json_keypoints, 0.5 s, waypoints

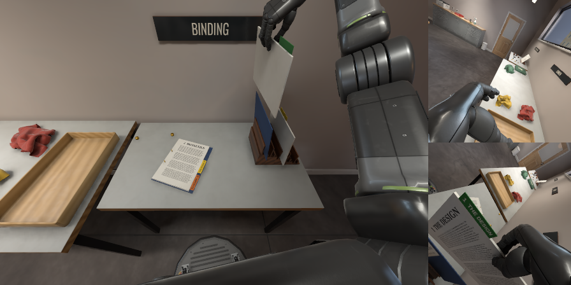R 580 -294 1330, 33 -12 -94, -4 99 -14, 0, tips 16 40 124, 23 55 125, 6 53 125, -10 40 63, -20 38 55. L 236 467 1393, 84 28 -48, 34 -94 6, 96, tips 15 12 123, 21 -106 124, 4 -106 125, -13 -107 122, -28 -104 102. Base. Head -10 48. Camera 69 -13 1464, 66 -12 -74, -17 -98 0
{"right": {"points": [540.5, -279.1, 1442.9, 580.0, -303.5, 1331.8, 579.2, -283.7, 1329.0], "thumb": [16.0, 40.3, 124.0], "index": [22.6, 54.6, 125.2], "middle": [6.4, 52.8, 124.8], "ring": [-9.9, 39.8, 62.8], "little": [-20.5, 38.0, 54.8]}, "left": {"points": [136.0, 433.9, 1449.6, 256.1, 412.7, 1395.8, 216.4, 521.5, 1389.3], "thumb": [15.0, 12.0, 123.1], "index": [21.1, -105.7, 124.2], "middle": [3.9, -106.2, 125.3], "ring": [-12.6, -106.9, 121.5], "little": [-28.2, -104.4, 102.2]}, "base": [0.0, 0.0, 0.000], "head": [-0.175, 0.837]}

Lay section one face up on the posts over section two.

{"right": {"points": [529.1, -122.7, 1380.2, 592.2, -133.4, 1278.2, 581.0, -118.1, 1271.7], "thumb": [21.4, 79.4, 100.7], "index": [18.9, 34.9, 116.0], "middle": [4.1, 34.3, 113.3], "ring": [-10.0, 39.9, 62.9], "little": [-19.9, 38.1, 54.5]}, "left": {"points": [136.6, 434.8, 1449.2, 256.7, 413.5, 1395.4, 217.1, 522.4, 1388.9]}}
